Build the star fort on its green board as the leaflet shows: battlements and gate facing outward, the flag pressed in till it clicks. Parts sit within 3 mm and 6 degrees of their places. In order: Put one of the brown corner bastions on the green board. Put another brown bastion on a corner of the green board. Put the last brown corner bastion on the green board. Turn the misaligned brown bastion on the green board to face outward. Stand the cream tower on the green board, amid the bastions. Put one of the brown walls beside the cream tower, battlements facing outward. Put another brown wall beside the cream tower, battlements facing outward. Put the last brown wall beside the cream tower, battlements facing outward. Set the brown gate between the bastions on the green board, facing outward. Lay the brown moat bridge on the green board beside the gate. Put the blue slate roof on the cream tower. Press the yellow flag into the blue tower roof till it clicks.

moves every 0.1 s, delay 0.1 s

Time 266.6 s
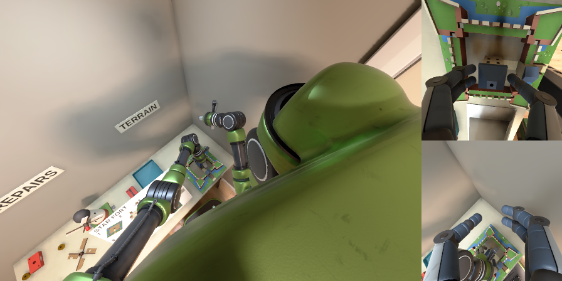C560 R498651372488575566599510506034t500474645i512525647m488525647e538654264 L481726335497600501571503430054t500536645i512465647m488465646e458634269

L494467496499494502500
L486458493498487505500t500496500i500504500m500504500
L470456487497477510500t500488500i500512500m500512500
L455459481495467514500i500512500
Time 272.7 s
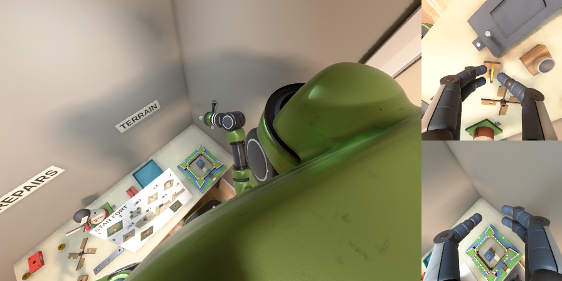C560 R498651373489575566599510506034t500474645i512525647m488525647e539654264 L335732180500600500400500495018t500518645i512483647m488483646e433654206

Lt500495500i500505500m500504500
Lt500495500i500505500m500506500
L501499500t500495500i500505500m500506500
Lt500495500i500505500
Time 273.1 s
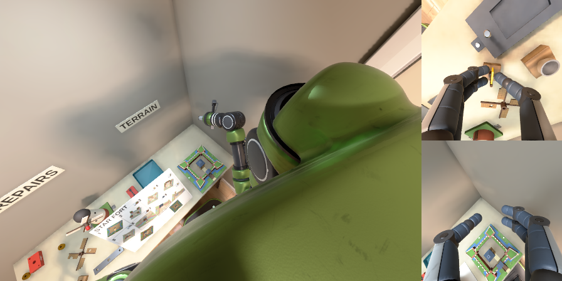C560 R498651373489575566599510506034t500474645i512525647m488525647e539654264 L335733180500600500400500495006t500512646i512489647m488488647e432654206

Lt500495500i500505500m500506500
Lt500498499i500502499m500503499
Lt500493496i500506497m500507497
Lt500487493i500510495m500510495
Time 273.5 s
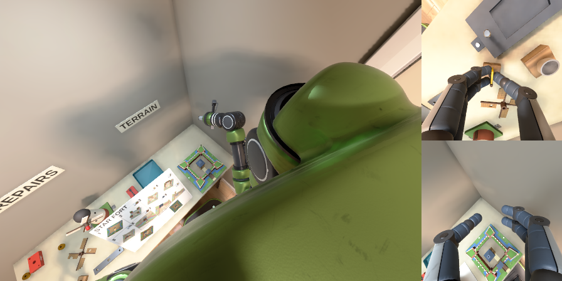C560 R498651373489575566599510506034t500474645i512525647m488525647e539654264 L335733180500600500400500495001t500509646i512492647m488492647e432654206

Lt500486493i500511495m500511495
Lt500486493i500511495m500511495
hold
hold
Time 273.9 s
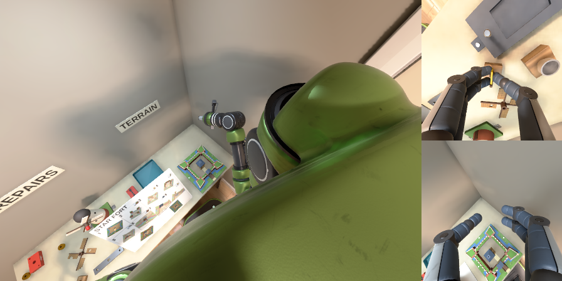C560 R498651373489575566599510506034t500474645i512525647m488525647e539654264 L335733180500600500400500495000t500508645i512493646m488493647e432654206

R495492502501498501500 L501496499t500487494
R486483505502496503500 L501493500
R476471509504492507500 L501488500
R469463511506489511500 L501484501500501500500
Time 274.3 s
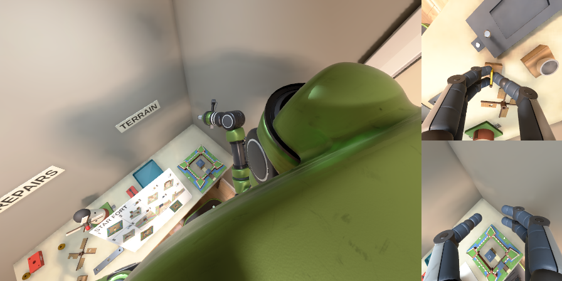C560 R495648374486573566599511508034t500474645i512525647m488525647e538655269 L335732180500600500400500495000t500508645i512493646m488493647e433654206

R465458513507487513500 L502475504500505498500
R464457513507486514500 L504466510500510497500
R467461512505488512500 L508456525501522494500
R473468509504490509500 L512451540502533491500
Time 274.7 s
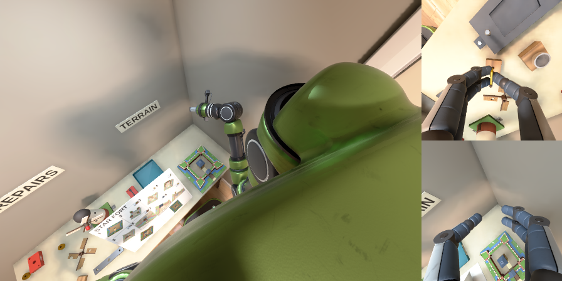C560 R484636377469566568595522521034t500474645i512525647m488525647e536656277 L336725181502600500400502499000t500508644i512493646m488493647e434654206

R483479505502494506500 L516449553503541490500
L518450560504545490500
L520452564504547491500
L520455565505547492500
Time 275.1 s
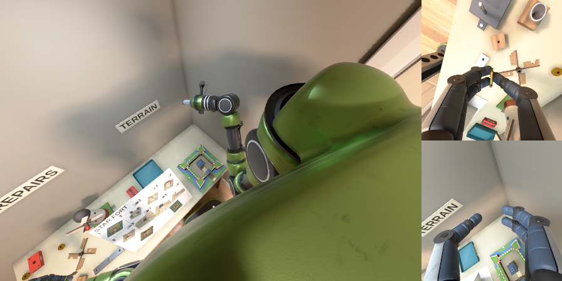C560 R476628380458561567591529530034t500474645i512525647m488525647e534656285 L341707199513599499412512545000t500508644i512493646m488493647e434655208

R502499500 L522458567506547492500
L524462569506547493500
L526467571505546493500
L527473573505545494500
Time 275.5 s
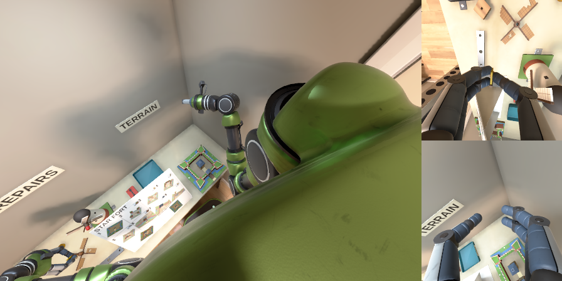C560 R476628380458561567591529531034t500474645i512525647m488525647e534656285 L347695218519598496442514581000t500508644i512493646m488493647e431654210

L530480574504543494500
L534486574503540494500
L538492573502537494500
L542498571502535495500
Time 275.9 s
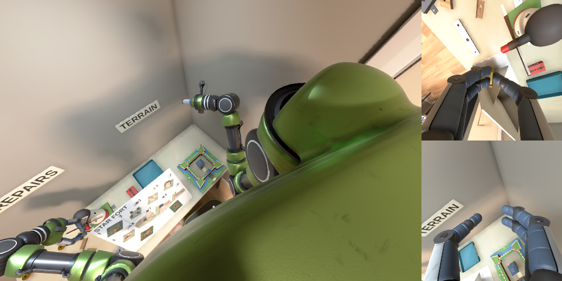C560 R476628380458561567591529530034t500474645i512525647m488525647e534656285 L357687245521597488494513599000t500508644i512493646m488493647e428653216

L547502568502533495500
L551506565502531496500
L556508562502530496500
L559510559502529496500
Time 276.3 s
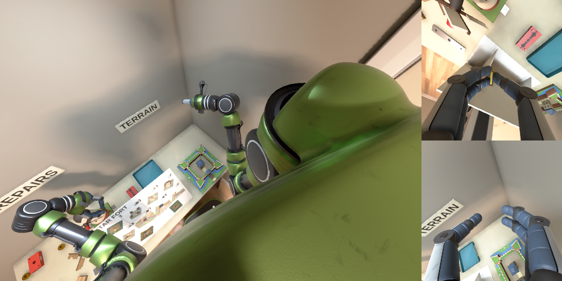C560 R477628380458561567591529530034t500474645i512525647m488525647e534656285 L372688267520596481532512594000t500508644i512493646m488493647e430653222

L562512555502528495500
L563512552502528495500
L565512551503529496500
L566512550503530496500
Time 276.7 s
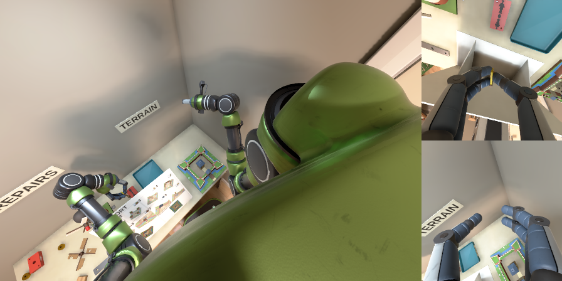C560 R477628380458561567591529530034t500474645i512525647m488525647e534656285 L392692285517596476561508579000t500508644i512493646m488493647e433653227

L567511549503531497500
L568510548503531497500t500488494m500512494
L569510546504532497500
L570509545505533497500
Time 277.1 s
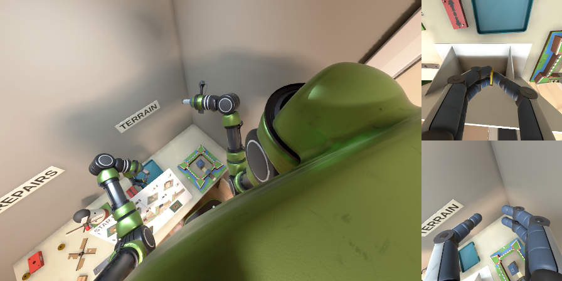C560 R476628380458561567591529530034t500474645i512525647m488525647e534656285 L413695302511596474585504552000t500508644i512493646m488493646e436652234

L571509543506534498500
L572508541506535498500
L574508538507536498500
L575507535509537498500
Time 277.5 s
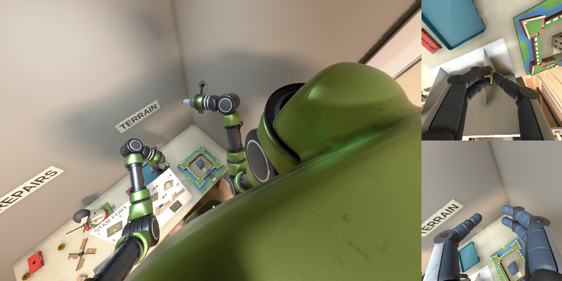C560 R476628380458561567591529530034t500474645i512525647m488525647e533656285 L436698316503597476599501516000t500508644i512493646m488493646e441649245

L575507533510539498500
L575507531512540498500
L575507530512541498500
L573508527513541498500
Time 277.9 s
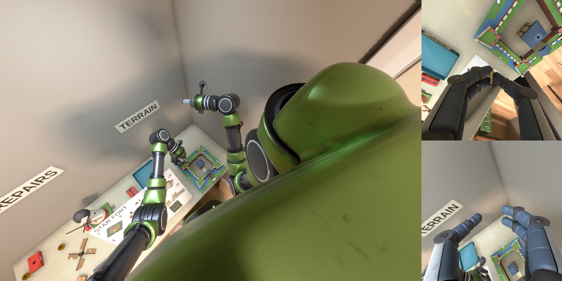C561 R476628380458561567591529530034t500474645i512525647m488525647e533656285 L460701328496599487596500471000t500508644i512493646m488493646e449645254

L563507523511538499500
L550507517509533499500
L533509510506524499500
L518511505504515499500
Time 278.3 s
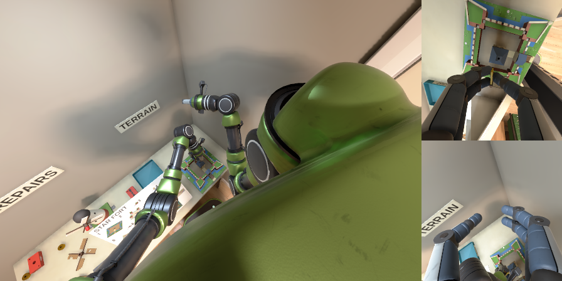C561 R476628379458561567591529530034t500474645i512525647m488525647e533656285 L479704336495600500578504438000t500508644i512493646m488493646e456640261

L508511501t500488495i500512495m500511495
L502508500
L500505499
hold
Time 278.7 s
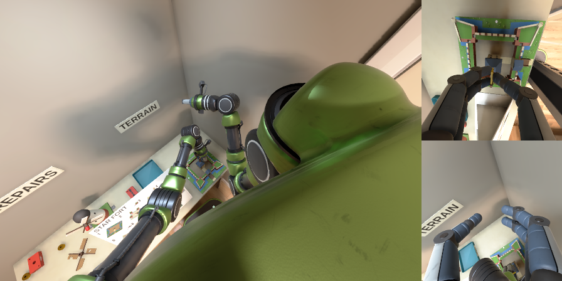C561 R476628379458561567591529531034t500474645i512525647m488525647e533656285 L484707337496600504569506428000t500508645i512493646m488493646e458639263

hold
hold
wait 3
L499499498
L499499497
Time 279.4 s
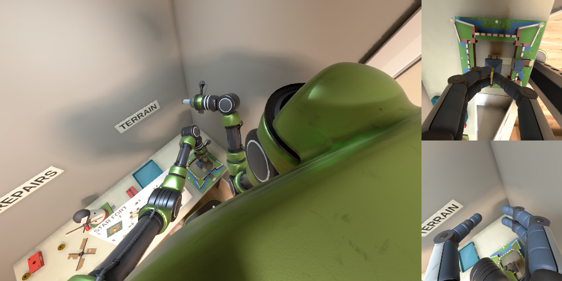C561 R476628379458561567591529531034t500474645i512525647m488525647e533656285 L483708337496600504569506428000t500508645i512493646m488493646e458639263

hold
hold
hold
hold
L499502498499499499500
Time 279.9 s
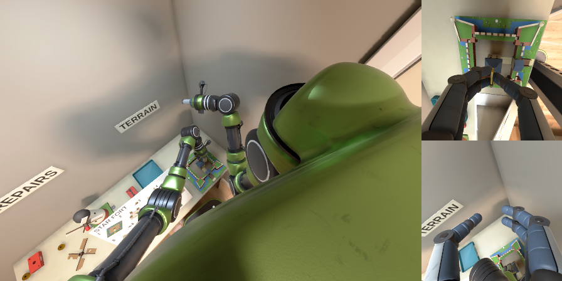C561 R476628380458561567591529531034t500474645i512525647m488525647e533656285 L483708337496600504569506428000t500508645i512493646m488493646e458639263

L499504497497498497500
L499505497
L499506498
L500506499
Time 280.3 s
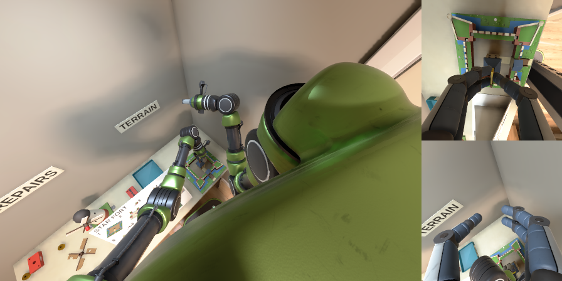C561 R476628379458561567591529530034t500474645i512525647m488525647e533656285 L483710337498600501571502429000t500508645i512493646m488493646e458638264

L500507499
L500508498
L499510497
L499499498
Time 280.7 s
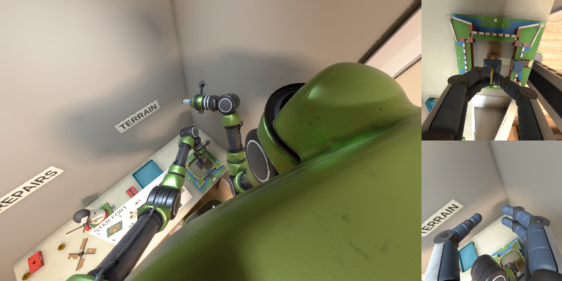C560 R476628380458561567591530531034t500474645i512525647m488525647e533656285 L483711337498600502571502429000t500508645i512493647m488493646e458637265

L499497498
Li500513493
hold
hold
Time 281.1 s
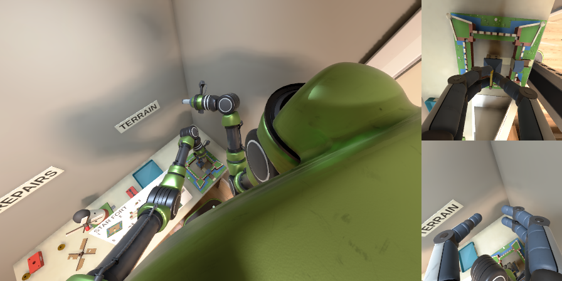C561 R476628379458561567591529531034t500474645i512525647m488525647e533656284 L483710337498600501571502429000t500508645i512493646m488493646e458638264

hold
L500498497
hold
L500498498
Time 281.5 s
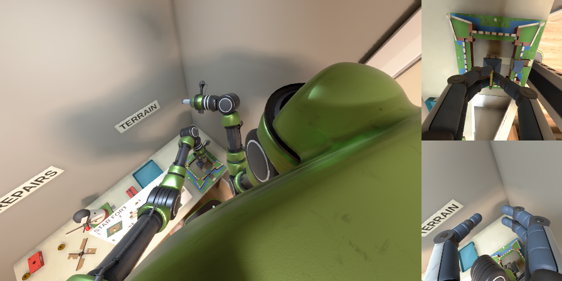C561 R476628379458561567591530530034t500474645i512525647m488525647e533656285 L483710337498600501571502429000t500508645i512493646m488493646e458638264

L500498499
hold
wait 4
L500499498503500500500
L501500499507501501500
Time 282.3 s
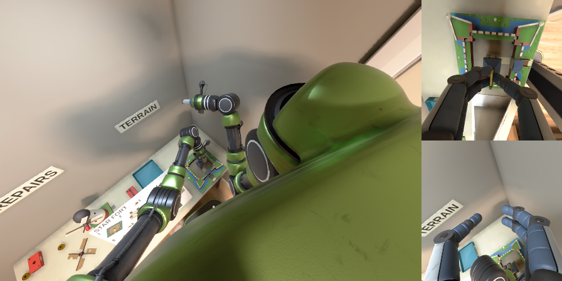C561 R476628379458561567591529531034t500474645i512525647m488525647e533656285 L483710337498600501571502429000t500508645i512493646m488493646e458638264

L501502499509501501500
L501504498
L500505498
L500507498
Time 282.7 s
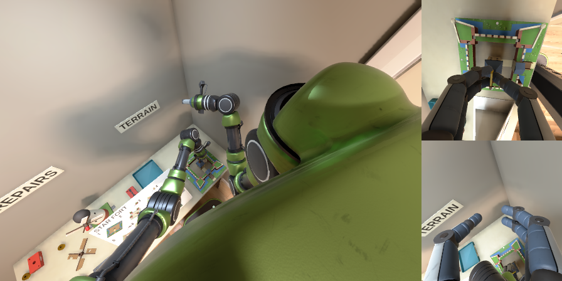C561 R476628379458561567591529531034t500474645i512525647m488525647e533656285 L483710337497600509570508429000t500508645i512493646m488493646e457641260

L500507499
L500508499
L500507499
L500506499
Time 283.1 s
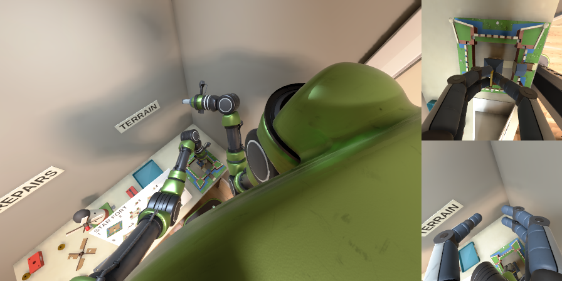C561 R476628380458561567591529530034t500474645i512525647m488525647e533656285 L483713337497600509570509429000t500508645i512493646m488493646e458641260

hold
hold
hold
L499492498
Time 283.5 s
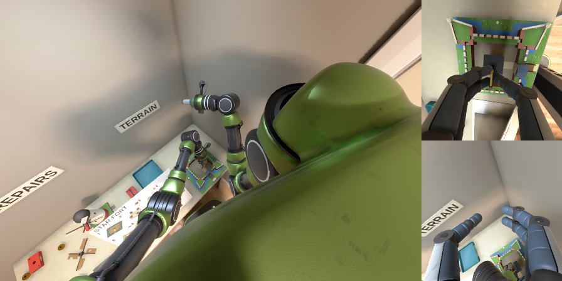C560 R476628380458561567591529531034t500474645i512525647m488525647e533656285 L483714337497600510570509429000t500508645i512493646m488493646e458641261

L499486498
L500484498
L500487499
L500491499
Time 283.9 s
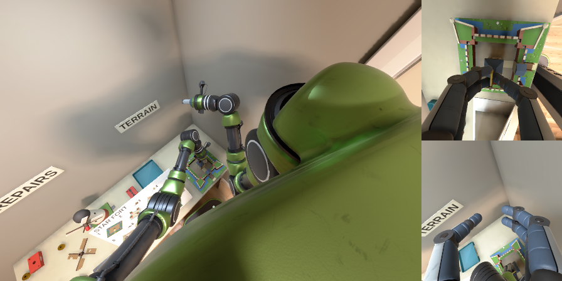C561 R476628380458561567591529531034t500474645i512525647m488525647e533656285 L483711337497599510570509429000t500508645i512493646m488493646e457641260

L500495499
hold
hold
hold
L500500499502500499500
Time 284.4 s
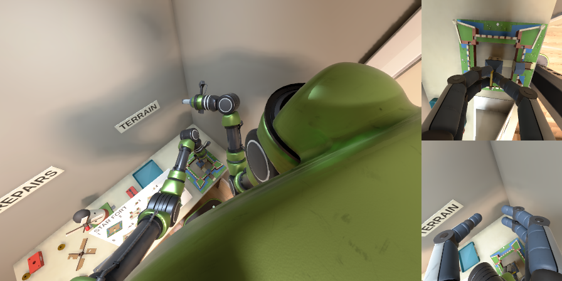C561 R476628380458561567591529530034t500474645i512525647m488525647e533656285 L483709337497600510570509429000t500508645i512493646m488493646e457641259

L500500499504500497500
L500500499506500495500
L500500499507500494500
L500501499506500495500
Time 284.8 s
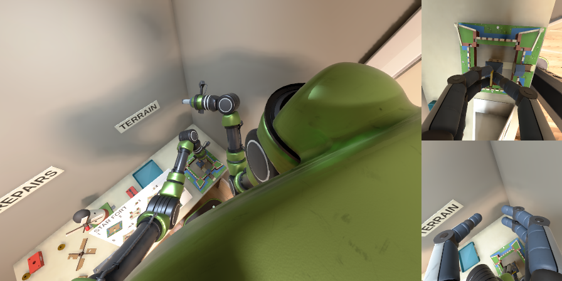C561 R476628379458561567591530531034t500474645i512525647m488525647e533656285 L484710337502599515570509429000t500508645i512493646m488493646e456643256

L501503499
L501505499
L500506499
L500507499
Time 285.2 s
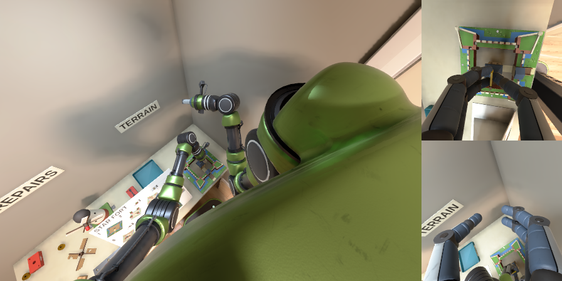C560 R476628380458561567591529531034t500474645i512525647m488525647e533656285 L484711338504598518571510430000t500508645i512493646m488493646e456644255

L500507498
L500507498
L500505498
L499504498i500514493m500510496
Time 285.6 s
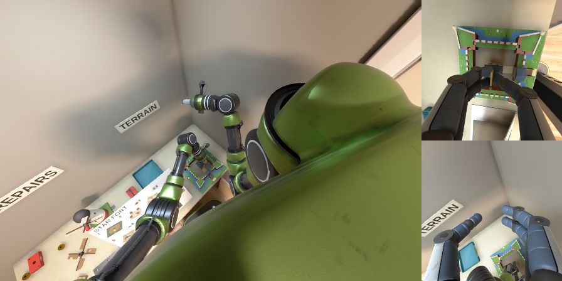C560 R476628380458561567591529530034t500474645i512525647m488525647e533656285 L484713338504598518571510430000t500508645i512493646m488493646e456644255

hold
L499503498
hold
hold
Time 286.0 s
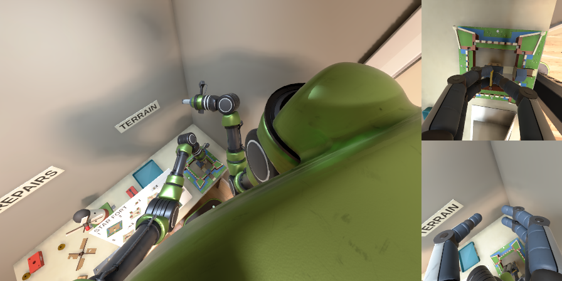C560 R476628380458561567591530531034t500474645i512525647m488525647e533656285 L484713338504598518571510430000t500508644i512493646m488493646e456644256

Lt500487494i500515492m500511495
L499505497t500479489i500521489m500517492
L499507497t500479488i500522488m500518491
L499509497t500479488
L499511497
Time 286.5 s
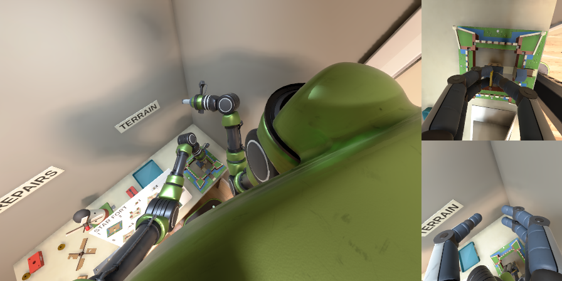C560 R476628380458561567591529531034t500474645i512525647m488525647e533656285 L484714338504598518571510430000t500507644i512493646m488493646e456644256

L499513497500500500500
L499515497t500478487i500519490
L499499498
L499499498
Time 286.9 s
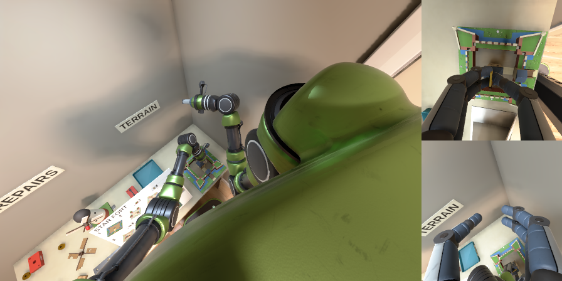C560 R476628380458561567591529531034t500474645i512525647m488525647e533656286 L484714339505598519571510430000t500506643i512493646m488493646e456644257

hold
hold
hold
hold
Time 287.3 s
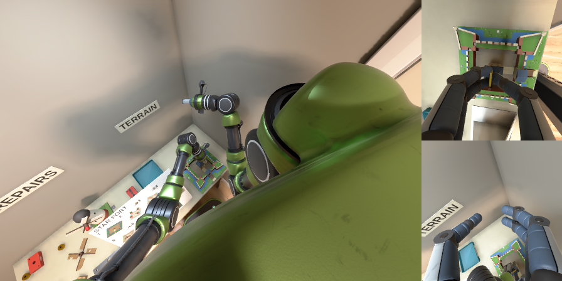C561 R476628380458561567591529530034t500474645i512525647m488525647e533656285 L484713338504598518571510430000t500506643i512492646m488493646e456644255

L499500496
Lt500483491i500515493m500515493
Lt500494497i500505498m500505498
Lt500501500i500499500m500499500
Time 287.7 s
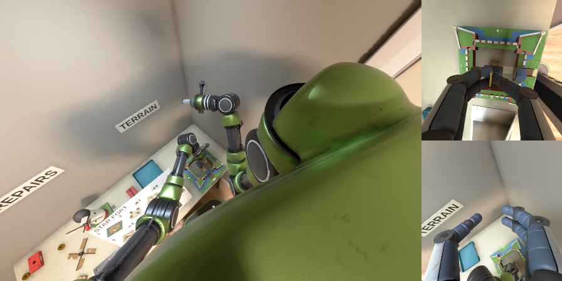C560 R476628380458561567591529531034t500474645i512525647m488525647e533656285 L484713338504598519571510430000t500507643i512492646m488493646e456644255

Lt500502500i500498500m500498500
Lt500503500i500497500m500497500
Lt500503500i500497500m500497500
Li500497500m500497500
Lt500502500i500497500m500496500
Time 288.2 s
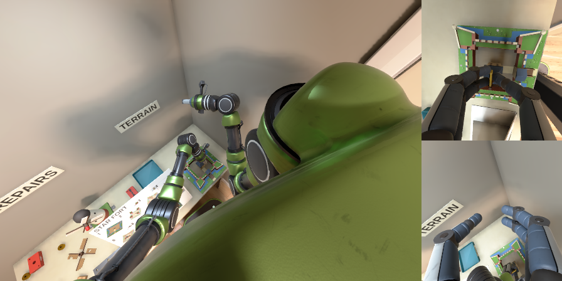C560 R476628380458561567591529531034t500474645i512525647m488525647e533656285 L484714338504598518571510430004t500510644i512489646m488490646e456644255

L500497499t500503501
L500487499t500503501i500498500
L500473499t500503501
L500458498504500499500t500502501
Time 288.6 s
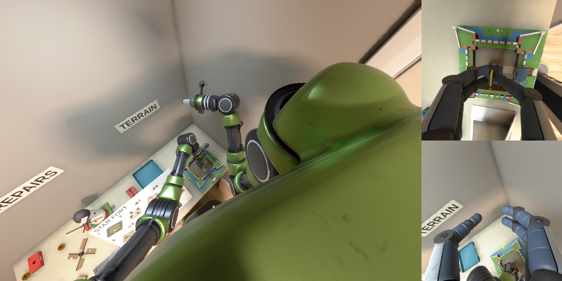C561 R476628380458561567591529531034t500474645i512525647m488525647e533656285 L484712338505598518571510430010t500514644i512486646m488486646e456644254

L500447498508500498500t500506501i500495500m500495500
L500441497513500496500t500514501i500487501m500486501
L499440496517500495500t500518500i500482500m500482500
L499445496517500495500i500485500
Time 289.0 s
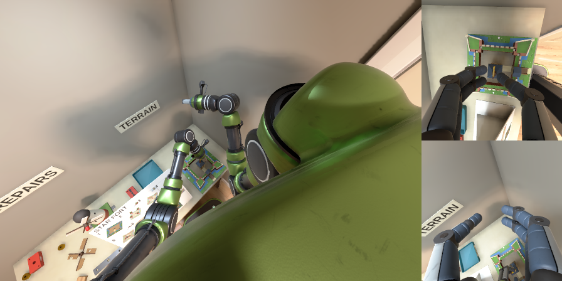C561 R476628379458561567591530531034t500474645i512525647m488525647e533656285 L484697338506596526571514431021t500520646i512482646m488482646e455647250

L499452496515500496500t500508500
L499463497511500497500
L500474498508500498500
L500484499
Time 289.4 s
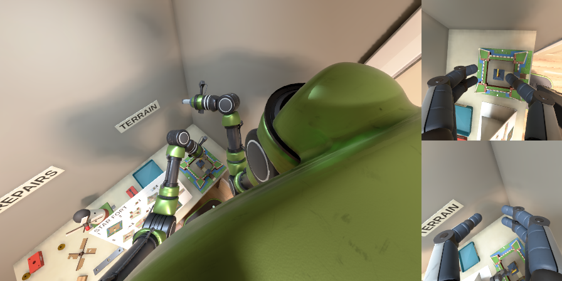C560 R476628380458561567591529531034t500474645i512525647m488525647e533656285 L484679338511590543572523434049t500534646i512467646m488468646e453650243

L500491499
L500495499
hold
hold
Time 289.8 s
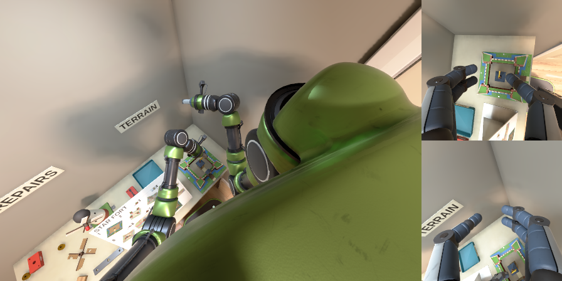C560 R476628380458561567591530530034t500474645i512525647m488525647e533656285 L484676338512588545572524435049t500534646i512467646m488467646e453650242

hold
hold
hold
hold
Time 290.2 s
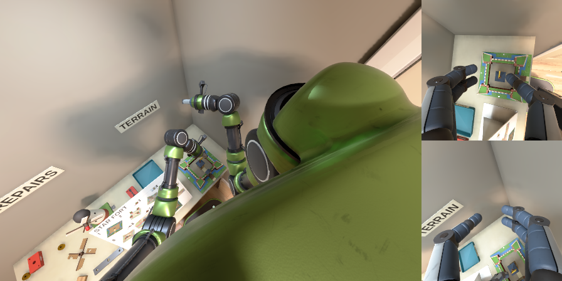C560 R476628380458561567591529531034t500474645i512525647m488525647e533656285 L484676338512588545572524435049t500534646i512467646m488467646e453650242

hold
hold
hold
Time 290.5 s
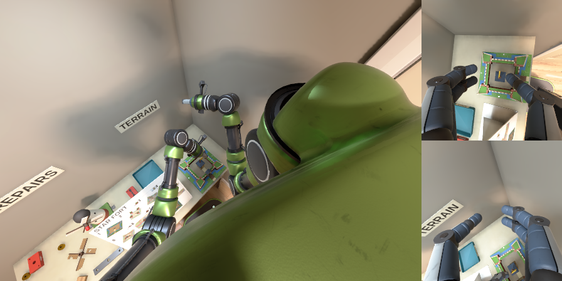C560 R476628380458561567591529530034t500474645i512525647m488525647e533656285 L484676338512588545572524435049t500534646i512467646m488467646e453650242

hold
hold
L500499498
done
